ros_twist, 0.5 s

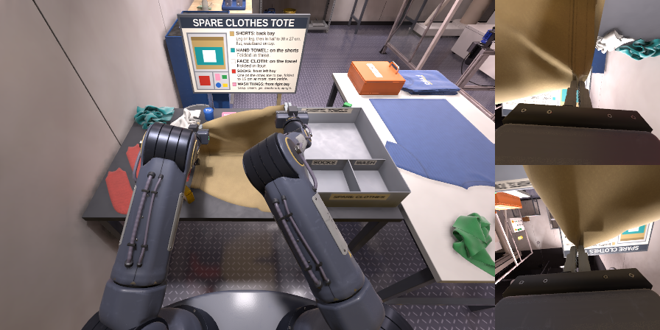R 783 -155 295, 100 0 -9, 0 100 0, 3. L 785 206 188, 95 0 -31, 0 100 0, 4. Base. Head 0 49. Camera 53 1 784, 66 0 -75, 0 -100 0

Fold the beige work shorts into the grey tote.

right_twist: {linear: {x: -0.048, y: 0.000, z: -0.040}, angular: {x: 0.00, y: -0.04, z: 0.00}}
right_gripper: {position: 0.003}
left_twist: {linear: {x: -0.040, y: 0.000, z: -0.019}, angular: {x: 0.00, y: 0.00, z: 0.00}}
left_gripper: {position: 0.006}
cmd_vel: {linear: {x: 0.000, y: 0.000}, angular: {z: 0.000}}
head: {pan: 0.00, tilt: 0.00}
